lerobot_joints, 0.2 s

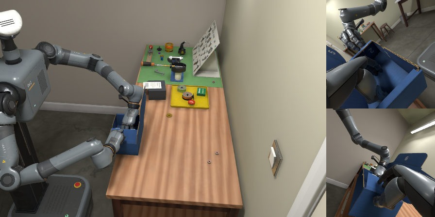R joints 8 39 -12 111 103 -60 -53, 495 -90 889, 6 62 -78, 27 74 61, 36, tips 17 21 124, 26 74 125, 6 72 124, -13 40 67. L joints 47 45 -53 96 93 -66 -55, 526 57 819, 1 -1 -100, 19 98 -1, 63, tips 17 -7 124, 27 -86 125, 6 -86 125, -13 -41 66. Torso joints 632. Base. Camera 749 -1128 1893, -3 80 -61, 100 5 3
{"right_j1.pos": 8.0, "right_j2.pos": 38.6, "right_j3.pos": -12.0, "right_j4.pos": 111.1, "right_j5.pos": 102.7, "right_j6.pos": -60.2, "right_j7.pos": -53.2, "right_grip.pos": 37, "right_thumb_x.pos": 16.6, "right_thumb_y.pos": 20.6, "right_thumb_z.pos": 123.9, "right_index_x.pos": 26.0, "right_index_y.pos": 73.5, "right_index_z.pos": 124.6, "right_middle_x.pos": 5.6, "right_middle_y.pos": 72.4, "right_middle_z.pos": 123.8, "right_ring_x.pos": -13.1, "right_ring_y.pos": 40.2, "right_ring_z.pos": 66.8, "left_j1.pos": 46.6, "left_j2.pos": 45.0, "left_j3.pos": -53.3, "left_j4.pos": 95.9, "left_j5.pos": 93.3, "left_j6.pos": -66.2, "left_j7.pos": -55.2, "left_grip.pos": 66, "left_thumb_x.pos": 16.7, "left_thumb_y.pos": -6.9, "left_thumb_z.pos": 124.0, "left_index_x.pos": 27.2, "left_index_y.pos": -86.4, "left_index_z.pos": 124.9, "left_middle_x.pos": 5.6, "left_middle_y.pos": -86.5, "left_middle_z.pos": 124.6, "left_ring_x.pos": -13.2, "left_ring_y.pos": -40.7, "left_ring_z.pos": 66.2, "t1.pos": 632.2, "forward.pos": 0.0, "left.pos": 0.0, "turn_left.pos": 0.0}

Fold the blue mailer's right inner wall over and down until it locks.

{"right_j1.pos": 13.6, "right_j2.pos": 41.4, "right_j3.pos": -17.5, "right_j4.pos": 111.3, "right_j5.pos": 96.6, "right_j6.pos": -62.4, "right_j7.pos": -49.1, "right_grip.pos": 37, "right_thumb_x.pos": 16.8, "right_thumb_y.pos": 20.7, "right_thumb_z.pos": 123.9, "right_index_x.pos": 25.9, "right_index_y.pos": 72.5, "right_index_z.pos": 124.6, "right_middle_x.pos": 5.6, "right_middle_y.pos": 72.3, "right_middle_z.pos": 124.8, "right_ring_x.pos": -13.1, "right_ring_y.pos": 40.2, "right_ring_z.pos": 67.2, "left_j1.pos": 45.0, "left_j2.pos": 44.0, "left_j3.pos": -52.9, "left_j4.pos": 93.2, "left_j5.pos": 95.4, "left_j6.pos": -65.6, "left_j7.pos": -58.9, "left_grip.pos": 50, "left_thumb_x.pos": 18.0, "left_thumb_y.pos": -13.0, "left_thumb_z.pos": 124.3, "left_index_x.pos": 27.1, "left_index_y.pos": -86.5, "left_index_z.pos": 124.9, "left_middle_x.pos": 5.6, "left_middle_y.pos": -86.7, "left_middle_z.pos": 124.6, "left_ring_x.pos": -13.2, "left_ring_y.pos": -40.7, "left_ring_z.pos": 66.3, "t1.pos": 630.9, "forward.pos": 0.0, "left.pos": 0.0, "turn_left.pos": 0.0}
